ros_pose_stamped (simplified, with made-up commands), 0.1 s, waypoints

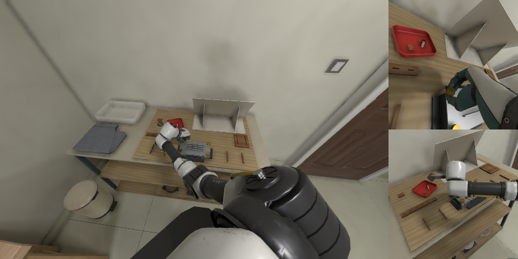R 543 -349 78, 0 0 -100, 23 -97 0, 16, tips 15 32 123, 24 63 125, 6 62 125, -10 40 59, -21 40 53. Base. Head -39 45. Camera 55 -55 760, 54 -44 -71, -63 -78 0
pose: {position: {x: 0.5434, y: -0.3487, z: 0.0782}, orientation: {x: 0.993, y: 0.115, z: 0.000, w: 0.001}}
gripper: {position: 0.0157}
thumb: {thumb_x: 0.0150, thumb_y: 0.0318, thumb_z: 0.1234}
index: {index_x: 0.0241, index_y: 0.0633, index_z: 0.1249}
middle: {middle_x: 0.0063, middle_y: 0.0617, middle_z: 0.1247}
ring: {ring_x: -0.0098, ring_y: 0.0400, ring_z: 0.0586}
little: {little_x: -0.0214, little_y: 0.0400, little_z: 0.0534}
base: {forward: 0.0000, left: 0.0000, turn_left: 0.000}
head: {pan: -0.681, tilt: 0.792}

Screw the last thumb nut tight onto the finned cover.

pose: {position: {x: 0.5442, y: -0.3481, z: 0.0790}, orientation: {x: 0.996, y: -0.089, z: 0.000, w: 0.002}}
gripper: {position: 0.0008}
thumb: {thumb_x: 0.0183, thumb_y: 0.0541, thumb_z: 0.1153}
index: {index_x: 0.0216, index_y: 0.0526, index_z: 0.1220}
middle: {middle_x: 0.0055, middle_y: 0.0516, middle_z: 0.1208}
ring: {ring_x: -0.0099, ring_y: 0.0408, ring_z: 0.0569}
little: {little_x: -0.0214, little_y: 0.0410, little_z: 0.0514}
head: {pan: -0.675, tilt: 0.791}
